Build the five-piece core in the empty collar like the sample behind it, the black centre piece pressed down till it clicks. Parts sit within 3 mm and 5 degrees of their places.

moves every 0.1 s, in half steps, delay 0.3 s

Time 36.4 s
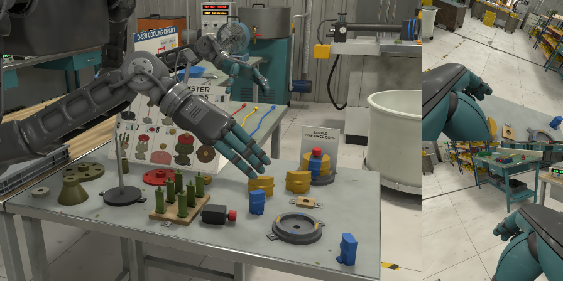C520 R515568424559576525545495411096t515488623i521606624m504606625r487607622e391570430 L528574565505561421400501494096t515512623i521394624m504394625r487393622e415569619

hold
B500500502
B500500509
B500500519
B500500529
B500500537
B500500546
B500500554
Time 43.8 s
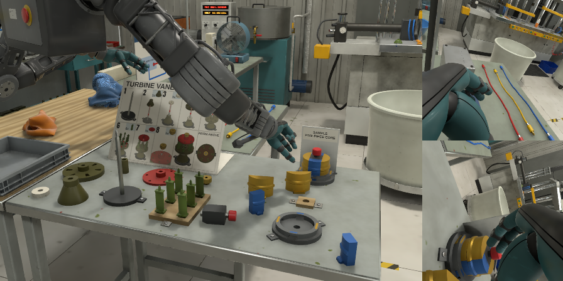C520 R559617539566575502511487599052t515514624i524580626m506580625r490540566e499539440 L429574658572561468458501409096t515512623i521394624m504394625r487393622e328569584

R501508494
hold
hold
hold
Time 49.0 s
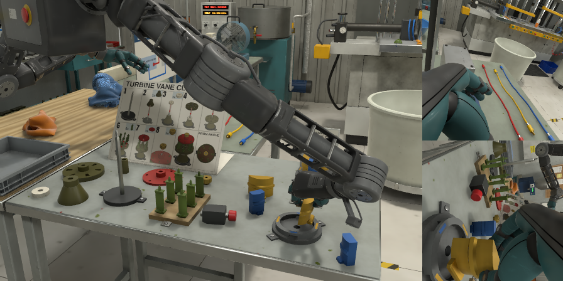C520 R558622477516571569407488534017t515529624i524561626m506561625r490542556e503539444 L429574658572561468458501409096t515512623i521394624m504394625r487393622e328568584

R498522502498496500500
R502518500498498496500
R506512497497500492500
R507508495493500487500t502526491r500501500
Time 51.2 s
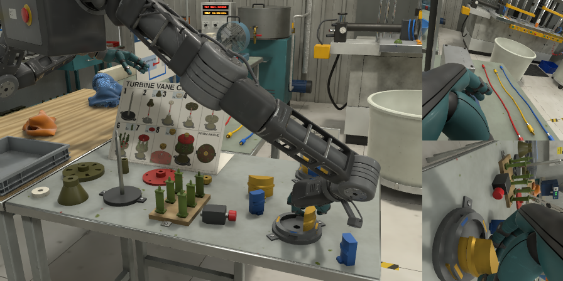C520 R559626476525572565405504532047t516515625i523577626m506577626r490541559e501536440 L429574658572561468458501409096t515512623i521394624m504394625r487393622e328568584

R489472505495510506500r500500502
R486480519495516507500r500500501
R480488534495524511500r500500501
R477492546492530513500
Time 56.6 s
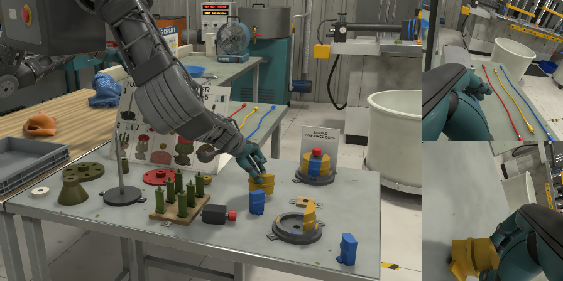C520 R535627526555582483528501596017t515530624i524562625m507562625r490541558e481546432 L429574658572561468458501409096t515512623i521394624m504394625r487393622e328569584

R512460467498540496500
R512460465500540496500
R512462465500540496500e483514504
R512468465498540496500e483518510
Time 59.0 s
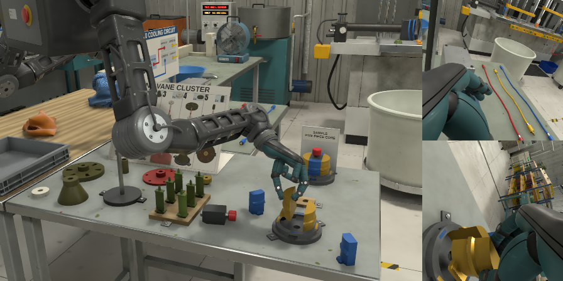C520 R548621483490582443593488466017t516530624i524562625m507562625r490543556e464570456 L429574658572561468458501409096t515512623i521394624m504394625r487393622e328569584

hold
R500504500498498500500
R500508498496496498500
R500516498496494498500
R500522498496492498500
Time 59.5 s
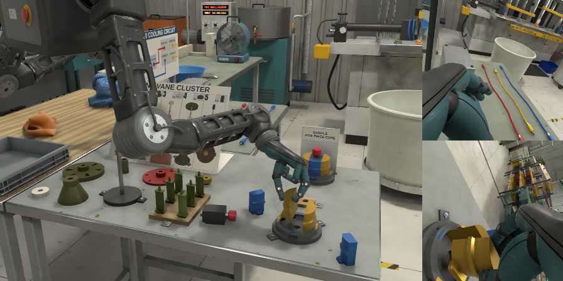C520 R548621483489581443593488466017t516530624i524562625m507562625r490543556e465570456 L429574658572561468458501409096t515512623i521394624m504394625r487393622e328569584

R500524500498494500500
R500522500500498502500
R500516502503500508500
R498512502505500513500
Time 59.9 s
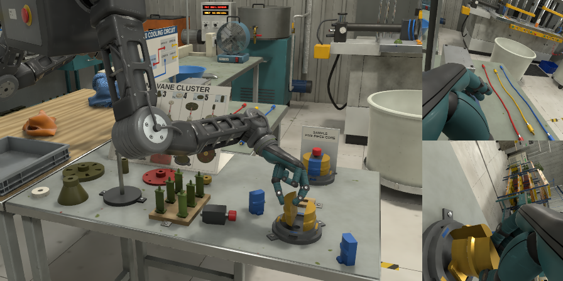C520 R548625482493580440594486470017t516530624i524562625m507562625r490543556e464570456 L429574658572561468458501409096t515512623i521394624m504394625r487393622e328569584

R496506502506500515500
R494502503508500515500
R494500503507500513500
R496500502503500508500e506496497
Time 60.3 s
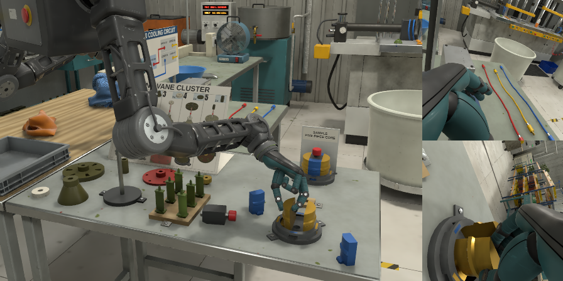C520 R548628483488580442595493470017t516530624i524562625m507562625r490543556e465570457 L429574658572561468458501409096t515512623i521394624m504394625r487393622e328569584

hold
Rt501524491i498486495
hold
hold
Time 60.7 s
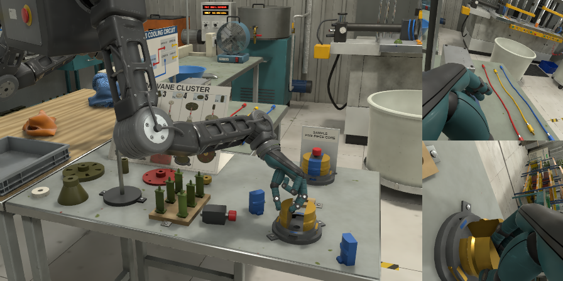C520 R546629483482581445595501470017t516530624i524563625m507562625r490543556e465570456 L429574659572561468458501409096t515512623i521394624m504394625r487393622e328568584

R498502500t500519494i498490496m499490496
Rt500506499i499497499m500497499
Rt500499500i500501500m500501500
R498498500t500497500i500503500m500503500
R500494500t500496500i500505500m500505500
R502486502t500484499i500516499m500518499r500498504
R503476506t499486500i500516500r500497506
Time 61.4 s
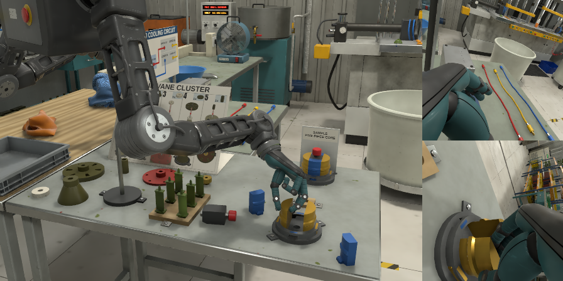C520 R546628483482581445595501470021t516528624i524565626m507564626r490543556e465570456 L429574658572561468458501409096t515512623i521394624m504394625r487393622e328568584

R503468510i500510500m499511500r500497507
R503466512502502498500m499502500r500499506
R500468514502506496500
R492476517507512491500
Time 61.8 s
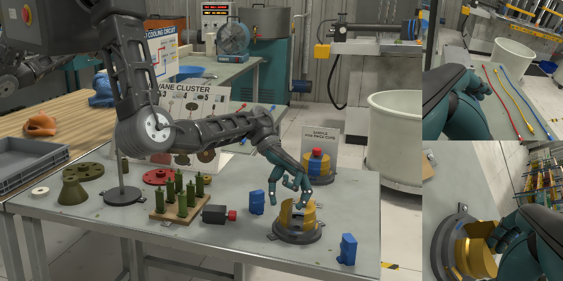C520 R547624484482581445595501470052t515514624i524581625m507581625r490540562e466570456 L429574658572561468458501409096t515512623i521394624m504394625r487393622e328568584

R486486520512518485500
R479496522514524480500
R479500522517526478500
R477504524517528478500r500500501
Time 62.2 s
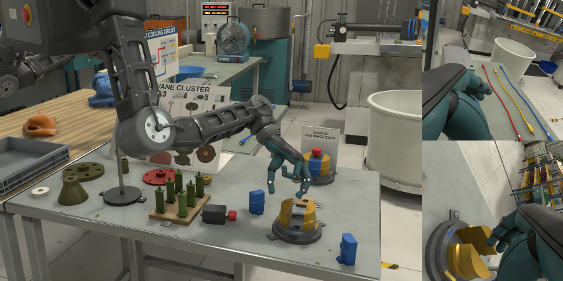C520 R545619488483585451593497462053t515513624i524581625m506580625r490540565e464571458 L429574658572561468458501409096t515512623i521394624m504394625r487393622e328568584

R475504523518530480500
R475504523518530482500
R475502521518530482500e471510523
R477504522520530484500
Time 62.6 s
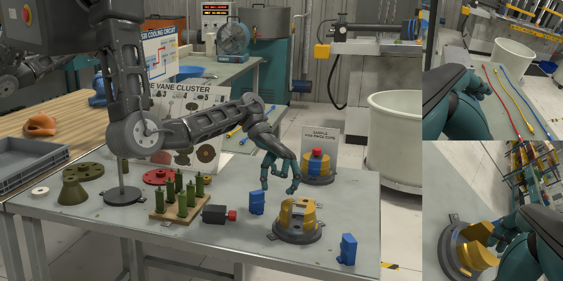C520 R541620493488593465582490444053t515513624i524581625m506580625r490540566e457574463 L429574658572561468458501409096t515512623i521394624m504394625r487393622e328568584

R477504524520530484500
R477504524520532486500
R475504523519532488500
R477504522519530490500
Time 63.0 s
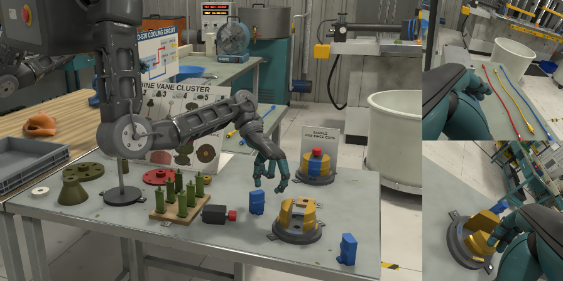C520 R536621498493598481566491426053t515513624i524581625m506580625r490540566e451576469 L429574658572561468458501409096t515512623i521394624m504394625r487393622e328569584

R482504518519526490500
R486504513513518493500
R491502509508512497500
hold
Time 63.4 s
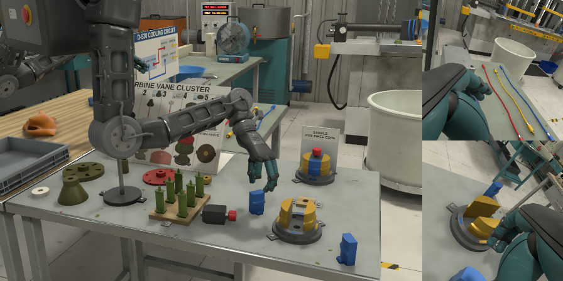C520 R531622504499600498547499412053t515513624i524581625m506580625r490540566e444577476 L429574659572561468458501409096t515512623i521394624m504394625r487393622e328569584

hold
hold
R500512500t500505500i500495500m500495500e505500489
R500524502e512498481
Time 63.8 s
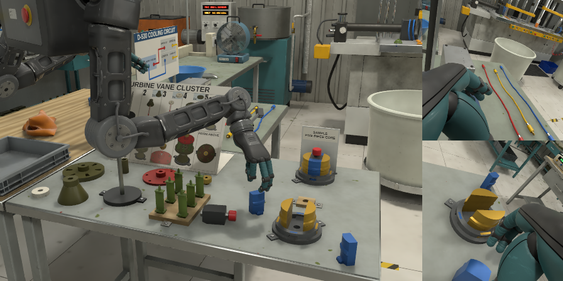C520 R531622505500600501543501410053t515513624i524581625m506580625r490540566e442578477 L429574658572561468458501409096t515512623i521394624m504394625r487393622e328569584

R502532500t500505500i500495500m500495500e517496476
R502534500500500498500t500504500i500495500m500495500e517496476
R500530500t500504500i500495500m500495500e512498483
R498520500500500500500t500504500i500495500m500495500
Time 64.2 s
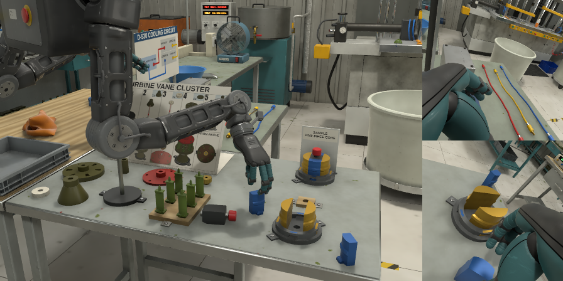C520 R531626505500600500544500410043t515517624i524576625m506575625r490540566e445577474 L429574658572561468458501409096t515512623i521394624m504394625r487393622e328569584

R500510500t500504500i500495500m500495500
Rt500504500i500495500m500495500
Rt500504500i500495500m500495500
Rt500504500i500495500m500495500
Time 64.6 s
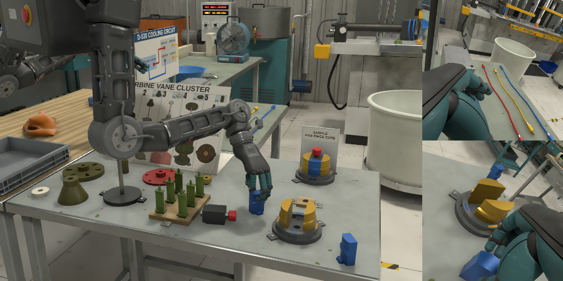C520 R531630505500600500544500410032t515522624i524569625m506569625r490540566e446577472 L429574658572561468458501409096t515512623i521394624m504394625r487393622e328569584

Rt500505500i500495500m500495500
Rt500505500i500495500m500495500
Rt500505500i500495500m500495500
Rt500506499i499497499m500498499r500500499
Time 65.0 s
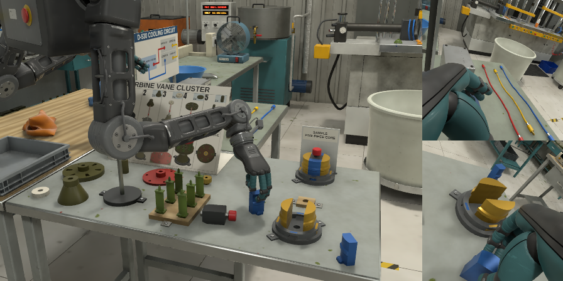C520 R531630505500600500544500410021t515527624i524563625m506563625r490540566e446577472 L429574658572561468458501409096t515512623i521394624m504394625r487393622e328569584

Rt501516495i498493497m500494497r500500497
Rt502526490i498489495m499490494
Rt502526490i498487495m499488494r500500497
R500498500t502526490i498485495m499486494r500500497
R502492498r500500497
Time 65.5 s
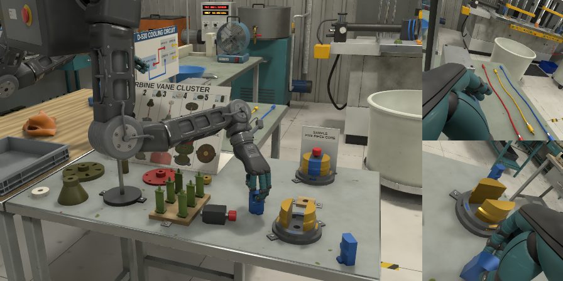C520 R531630505500600500544500410017t515529624i524562625m506561625r490540564e446577472 L429574658572561468458501409096t515512623i521394624m504394625r487393622e328569584

R504480496500498500500r500500497
R516460488500492502500m500487494r500500497
R527440477502488504500
R541424462504480504500i497486495r500501498
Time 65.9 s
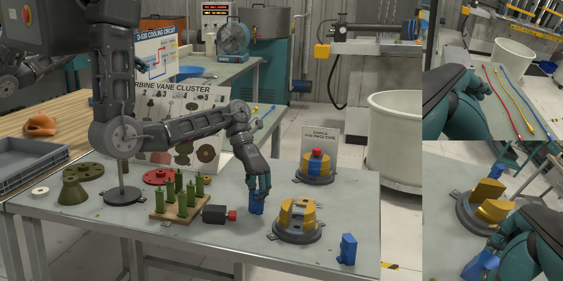C520 R531630505500600500544500410016t515530624i524561625m505561625r490540561e446577472 L429574658572561468458501409096t515512623i521394624m504394625r487393622e328569584

R549422455503474506500e536484450
R558436446503468506500e543480444
R567456441505466507500t503526490r500501499e540478446
R567478439507466507500e536478450
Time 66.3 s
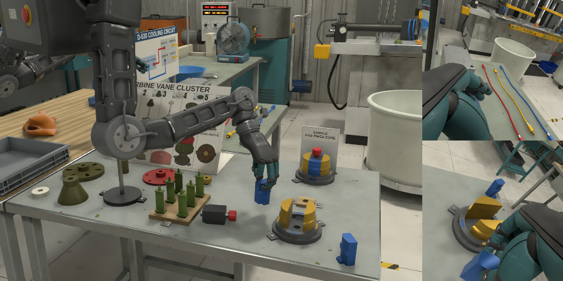C520 R537617499497600502554503416016t515530624i524561625m506561625r490541558e451575465 L429574659572561468458501409096t515512623i521394624m504394625r487393622e328569584

R563490443505468507500
R547496457506476505500r500501499
R531498473504480502500
R514500487504464500500
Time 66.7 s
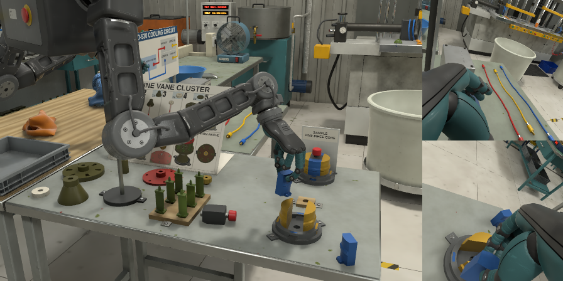C520 R550609488491600504572509431016t515530624i524561625m506561625r490542557e459570455 L429574658572561468458501409096t515512623i521394624m504394625r487393622e328569584

R504500496506442499500
R500500498508422497500
R500500500511412495500e481444419
R500498500513406495500
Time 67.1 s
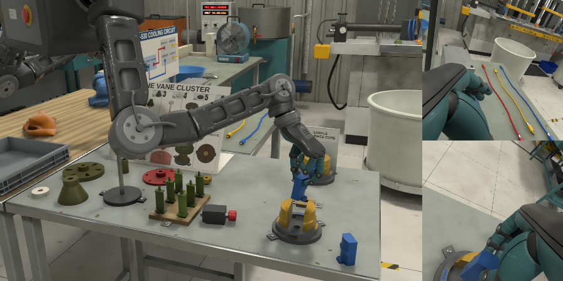C520 R556609483488599504586512450016t516530624i524561625m506561625r490543556e459567447 L429574659572561468458501409096t515512623i521394624m504394625r487393622e328569584

R500496498513406495500
R502498500513406495500
R502498502513406495500
R502498500513408495500e546448467
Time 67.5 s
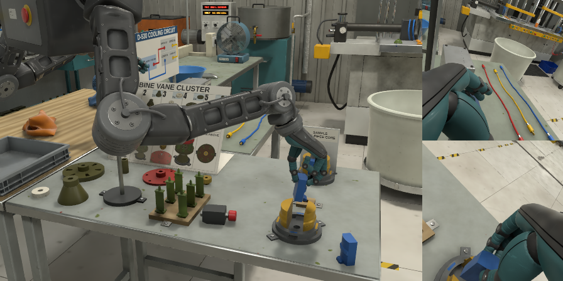C520 R556609483488599504599512511016t516530624i524561625m506561625r490543556e459554432 L429574658572561468458501409096t515512623i521394624m504394625r487393622e328569584

R500498500512410497500
R500498502512416497500
R502498502510428497500
R500500500506454499500
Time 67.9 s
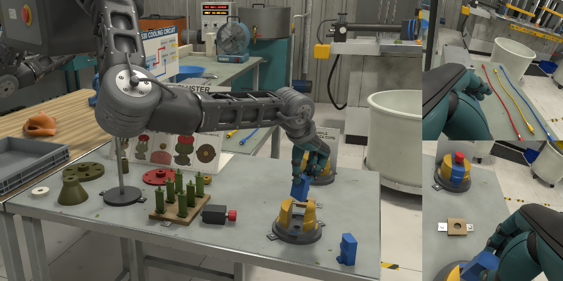C520 R556609483488599504571506570016t516530624i524561625m506561625r490543556e468543424 L429574658572561467458501409096t515512623i521394624m504394625r487393622e328569584

hold
R498500500500496500500
hold
hold
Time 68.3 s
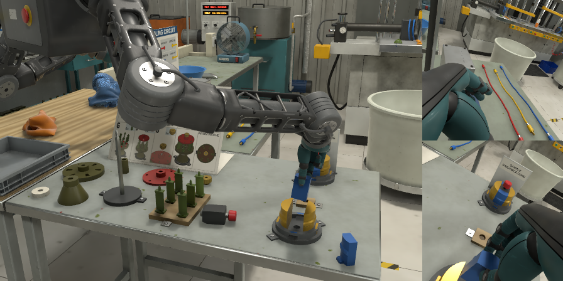C520 R556609483488599504535500594016t516530624i524561625m506561625r490543556e475542426 L429574658572561468458501409096t515512623i521394624m504394625r487393622e328569584

hold
R500502500
R500506500
R500508500502500500500
R500510500
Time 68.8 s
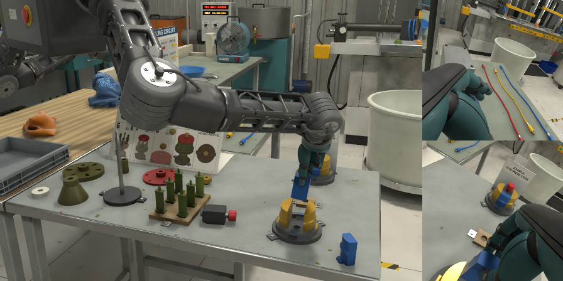C520 R556609483488599504535500594016t516530624i524561625m506561625r490543556e475542426 L429574658572561468458501409096t515512623i521394624m504394625r487393622e328569584

R502510500502498502500
R502510500
R504510498502500500500
R502510498500500498500
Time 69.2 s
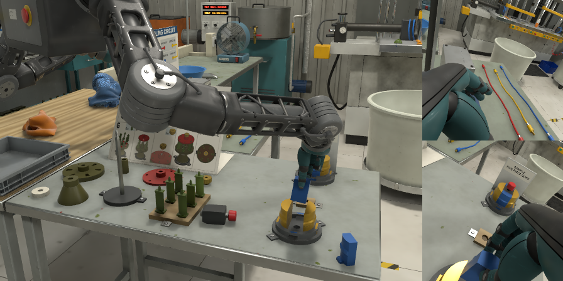C520 R556611483488599505534499594016t516530624i524561625m506561625r490543556e475543427 L429574658572561468458501409096t515512623i521394624m504394625r487393622e328569584

R502506498499500494500
R500506500497500492500t502526491
R496508502495500489500
R494510503495500489500
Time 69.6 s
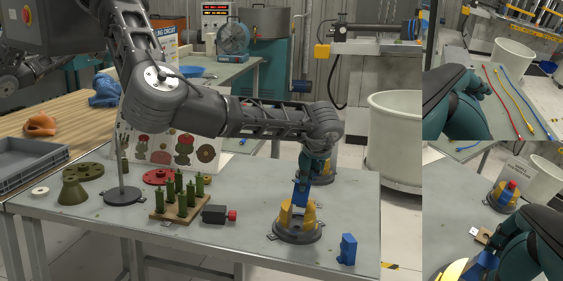C520 R556613483489599505534499594016t516530624i524561625m506561625r490543556e475544428 L429574658572561468458501409096t515512623i521394624m504394625r487393622e328569584

R494508501497500492500
R498510500
R498510502498500498500
R498510502498500498500
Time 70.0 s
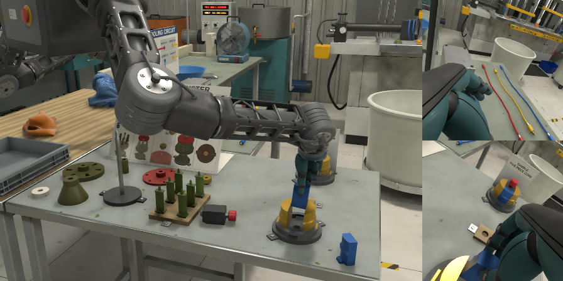C520 R556615483496600503534499594016t515530624i524561625m506561625r490543556e472545427 L429574659572561468458501409096t515512623i521394624m504394625r487393622e328569584

R498510502498500496500
R498512500
R498512500
R500510500
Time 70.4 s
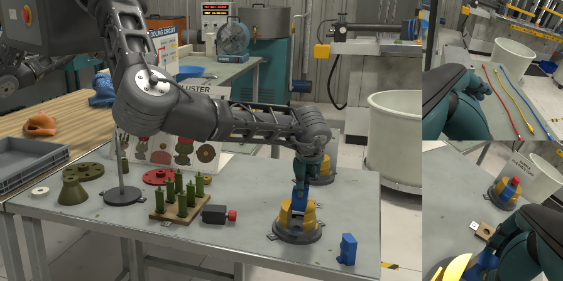C520 R555618483498600502534499594016t515530624i524561625m506561625r490543556e471546427 L429574658572561468458501409096t515512623i521394624m504394625r487393622e328569584

R500510500
R500512500
R500512500
R500510500
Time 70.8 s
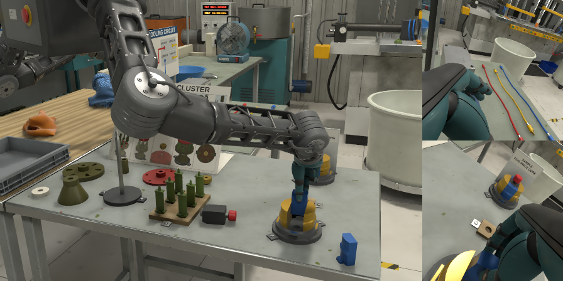C520 R555620484499600502534499594016t515530624i524561625m506561625r490543556e471547428 L429574658572561468458501409096t515512623i521394624m504394625r487393622e328569584

R500510500
R500512500
R500512502
R500510502
